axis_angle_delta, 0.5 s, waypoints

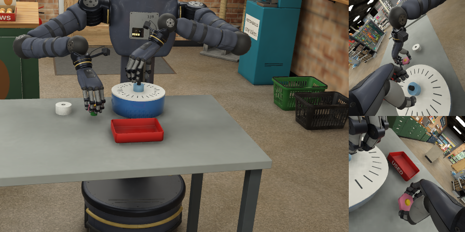R 561 -204 46, 0 0 -100, 90 44 0, 43, tips 15 18 124, 22 76 125, 4 78 126, -12 69 122, -28 71 109. L 467 -45 128, 0 0 -100, -50 86 0, 54, tips 15 -12 124, 21 -81 125, 4 -81 125, -12 -82 122, -27 -83 109. Base. Camera 2189 -208 692, -91 16 -38, 15 99 7

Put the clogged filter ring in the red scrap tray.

right position: 0.0 0.0 -1.8; gripper: 2.9; thumb: 0.1 2.0 -0.4; index: -0.1 -1.2 -0.2; middle: 0.0 -1.0 -0.2; ring: 0.0 0.0 0.0; little: 0.0 0.0 0.0
left position: -0.1 0.0 -3.4; gripper: 3.9; thumb: 0.0 -0.7 0.0; index: 0.0 0.8 0.0; middle: 0.0 0.9 0.0; ring: 0.0 0.9 0.0; little: 0.0 1.2 0.0
base: 0.0 0.0 0.0
